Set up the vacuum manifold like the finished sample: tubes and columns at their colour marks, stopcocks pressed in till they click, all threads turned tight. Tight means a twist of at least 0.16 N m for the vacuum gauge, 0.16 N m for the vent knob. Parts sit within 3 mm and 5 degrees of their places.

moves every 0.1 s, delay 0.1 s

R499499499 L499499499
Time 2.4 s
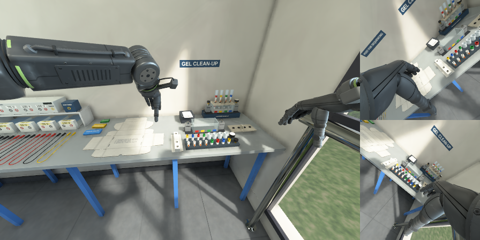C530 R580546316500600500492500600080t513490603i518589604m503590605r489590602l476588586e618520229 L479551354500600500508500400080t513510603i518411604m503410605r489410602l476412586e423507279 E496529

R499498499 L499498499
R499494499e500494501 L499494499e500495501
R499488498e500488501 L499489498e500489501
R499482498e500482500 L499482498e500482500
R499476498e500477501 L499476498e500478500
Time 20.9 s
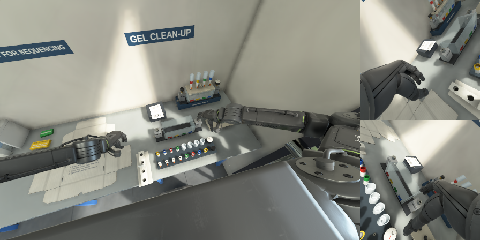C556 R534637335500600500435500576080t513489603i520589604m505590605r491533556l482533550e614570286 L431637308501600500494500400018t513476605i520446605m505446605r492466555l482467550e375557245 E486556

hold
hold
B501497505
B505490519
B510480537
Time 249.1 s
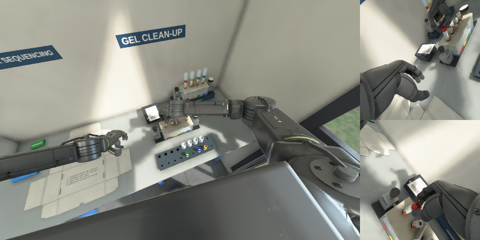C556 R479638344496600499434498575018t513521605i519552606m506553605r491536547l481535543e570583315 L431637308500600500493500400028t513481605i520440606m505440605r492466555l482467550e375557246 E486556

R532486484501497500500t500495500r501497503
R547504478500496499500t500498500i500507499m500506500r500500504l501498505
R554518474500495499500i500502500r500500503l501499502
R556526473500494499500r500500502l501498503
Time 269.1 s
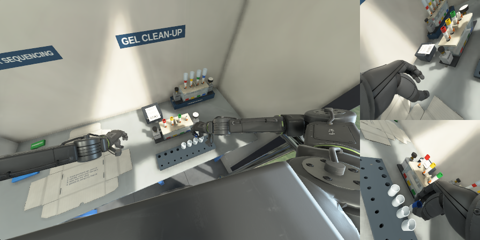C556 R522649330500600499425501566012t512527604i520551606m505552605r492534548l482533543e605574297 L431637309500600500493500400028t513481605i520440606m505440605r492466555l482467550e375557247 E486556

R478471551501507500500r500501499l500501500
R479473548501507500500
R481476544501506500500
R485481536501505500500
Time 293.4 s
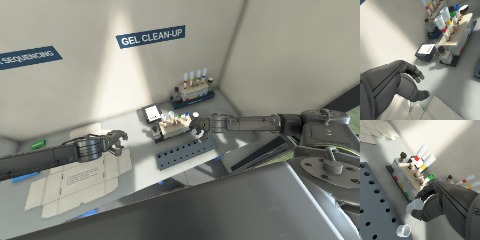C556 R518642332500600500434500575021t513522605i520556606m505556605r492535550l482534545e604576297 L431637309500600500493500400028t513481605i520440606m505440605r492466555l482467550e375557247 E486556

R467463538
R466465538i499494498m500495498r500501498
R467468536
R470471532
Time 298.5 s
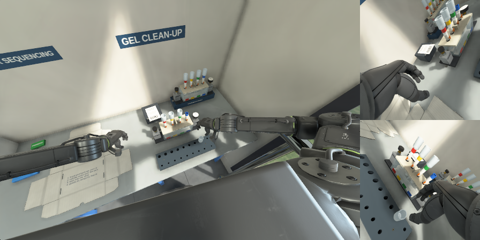C556 R532649330499600500434499575040t512512605i520565606m505566605r492534555l482533550e612572288 L431637309500600500493500400028t513481605i520440606m505440605r492466555l482467550e375557247 E486556

R502538497500500499500
R501522498
hold
R500502499
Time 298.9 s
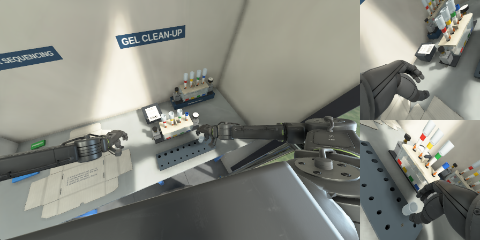C556 R533662329500600500434500575040t512512605i520565606m505566605r492534555l482533550e609579288 L431637309500600500493500400028t513481605i520440606m505440605r492466555l482467550e375557247 E486556

hold
hold
R500500499t500502500i500499500m500499500
R500505500t500506500i500494500m500495500
R500510500500499500500
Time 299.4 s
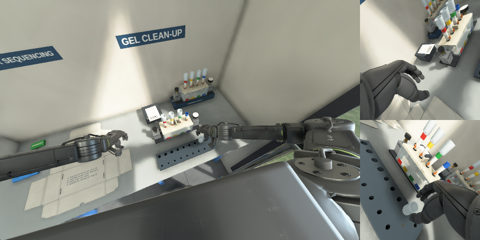C556 R533663329500600500434500575037t512514605i520564606m505564605r492534555l482533550e609579289 L431637309500600500493500400028t513481605i520440606m505440605r492466555l482467550e375557247 E486556

R500514500t500507500i500494500m500495500
R500514500t500507500i500494500m500495500
R501509499t500507499i500494500m500495500
R500504499t500506499i500494500m500495500
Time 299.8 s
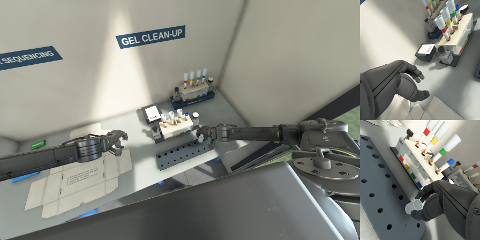C556 R533667329500600500433500575024t512521605i520557606m505559605r492534555l482533550e607581289 L431637309500600500493500400028t513481605i520440606m505440605r492466555l482467550e375557247 E486556

Rt500501500i499499500m500494500
Rt501506499i499497499m500498499
Rt501511497i499495498m500497498r500500498l500500498
Rt502512497i499494498
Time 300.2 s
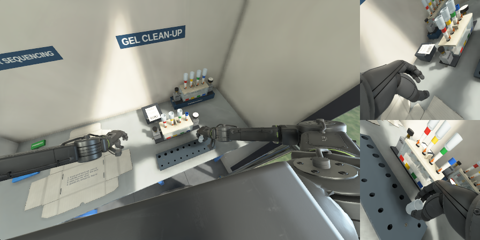C556 R533668329500600500433500575022t512521605i520555606m505556605r492534555l482533549e607582289 L431637309500600500493500400028t513481605i520440606m505440605r492466555l482467550e375557247 E486556

Rt501510498i499495499r500500498
R501498499t501509498r500500498l501500498
R500487499r500500498
R500473500r500500498l500500498
R498458502
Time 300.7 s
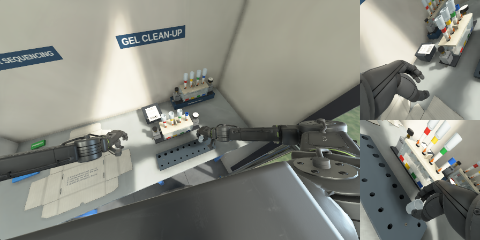C556 R533667329500600500433500575021t512522605i520556606m505557605r492534552l483533547e607581289 L431637309500600500493500400028t513481605i520440606m505440605r492466555l482467550e375557247 E486556

R496449504r499500498l500500498
R490446511t501510497i499494498m500496499r499500498
R483448519r500500498l500501498
R476453528r500501498
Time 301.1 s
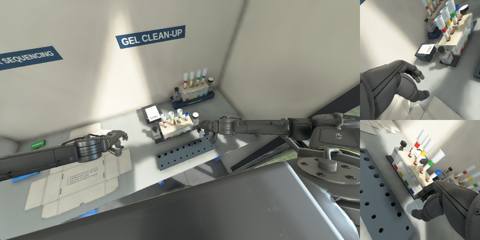C556 R532651331500600500434500575021t512522605i520556606m505557605r492534550l482533545e611574289 L431637309500600500493500400028t513481605i520440606m505440605r492466555l482467550e375557247 E486556

R471459534500500501500
R469463538e476496530
R468465539e473496531
R469467537501500500500e472494530
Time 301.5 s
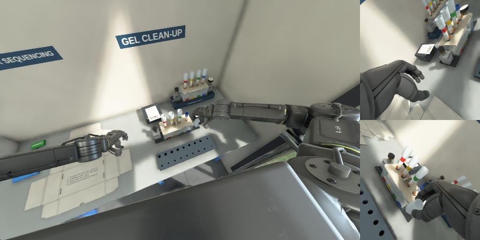C556 R523636342500600500434500575021t512522604i520556605m505557605r492535548l482534544e606571297 L431637309500600500493500400028t513481605i520440606m505440605r492466555l482467550e375557247 E486556

R472471533
R478478526
R483485519
R490495511
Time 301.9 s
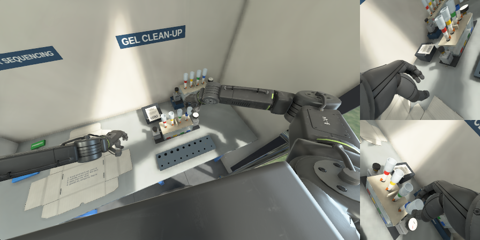C556 R512625355500600500433500575021t512522604i520556605m505557605r492535548l482534544e596569307 L431637308500600500493500400028t513481605i520440606m505440605r492466555l482467550e375557246 E486556

R496503505
R500505501
hold
hold
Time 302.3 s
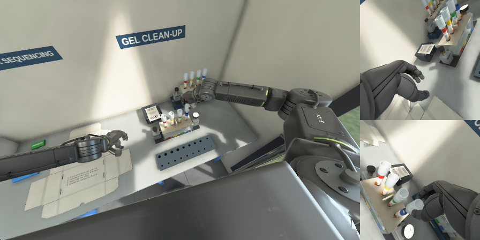C556 R511626357500600500434500575021t512522604i520556605m505557605r492535548l482534544e594570308 L431637308500600500493500400028t513481605i520440606m505440605r492466555l482467550e375557246 E486556

hold
hold
R501501498
R501503498501500501500
R501504497
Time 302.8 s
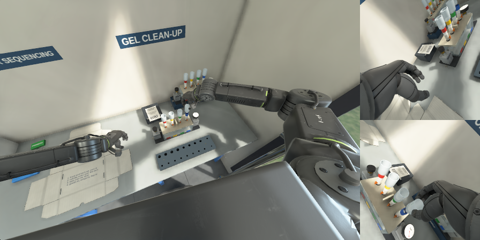C556 R511626357500600501434499575021t512522604i520556605m505557605r492535548l482534544e594570308 L431637308500600500493500400028t513481605i520440606m505440605r492466555l482467550e375557246 E486556

R501505498
R501506498
R501507499
R500507499
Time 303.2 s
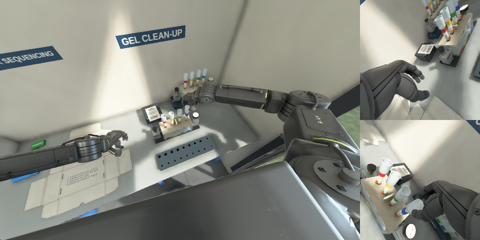C556 R511629357499600501434498575021t512522604i520556605m505557605r492535548l482534544e594572308 L431637308500600500493500400028t513481605i520440606m505440605r492466555l482467550e375557246 E486556

R500507499
R500506499
R500506499
R500506499
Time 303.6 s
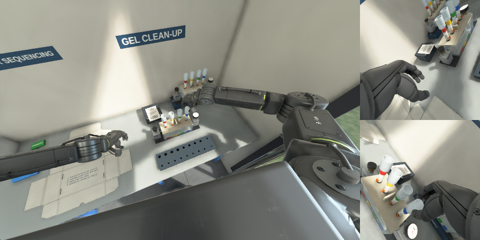C556 R511631357499600501434498575021t512522604i520556605m505557605r492535548l482534544e594572307 L431637308500600500493500400028t513481605i520440606m505440605r492466555l482467550e375557246 E486556

hold
R501499499
hold
hold
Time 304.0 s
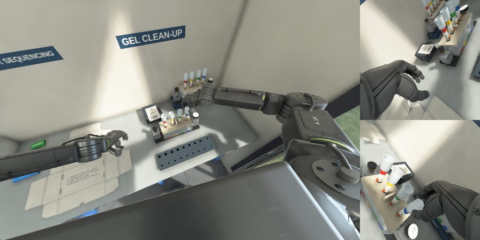C556 R511631357499600501434498575021t512522604i520555605m505556605r492535548l482534544e594573308 L431637309500600500493500400028t513481605i520440606m505440605r492466555l482467550e375557247 E486556

hold
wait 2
Rt502507499i500496499m500497499r500501499l500501499
R500499499t501502500i500499500m500499500l500501500
Rt500499500i500501500m500501500r500499500l500500501
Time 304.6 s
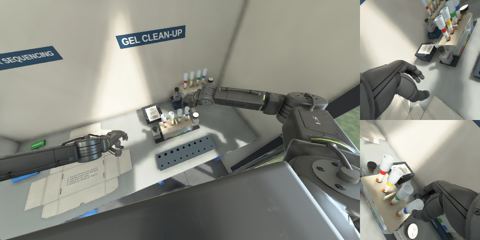C556 R511631357499600501434498575021t512522604i520555605m505557605r492535547l482535543e594573307 L431637309500600500493500400028t513481605i520440606m505440605r492466555l482467550e375557247 E486556

R501497498m500502500r500499501l500499501
R502486497t500498500i500502500m500502500
R506476494t500498500i500503500m500503500
R517480483t500495500i500507500m500505500r500500501
R530492470499500500500t500489500i500511500m500510500r500499502l501499502
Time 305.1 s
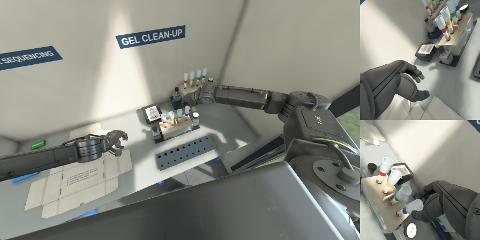C556 R512626356499600502434498575027t512519604i520559606m505560605r492535548l481534544e597570306 L431637308500600500493500400028t513481605i520440606m505440605r492466555l482467550e375557246 E486556

R539506461i500511500m500510500r500499505l501498503
R543514457499501499500l501499504
R541520459499501499500
R536523463r500500502l500500502
